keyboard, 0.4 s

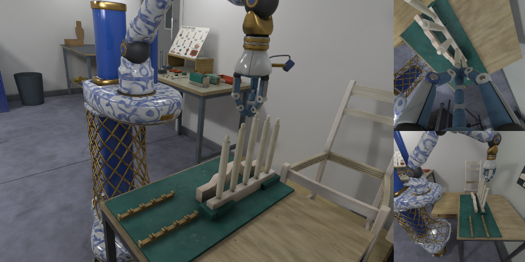R 146 197 623, 3 100 -2, -39 -1 -92, 0, tips 0 -8 147, 6 3 148, -6 4 148. Base. Camera 493, 3 39 92, 100 -7 0

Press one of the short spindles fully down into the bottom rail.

> a42 f33 s32 i1 q3 j1 index 1 0 0
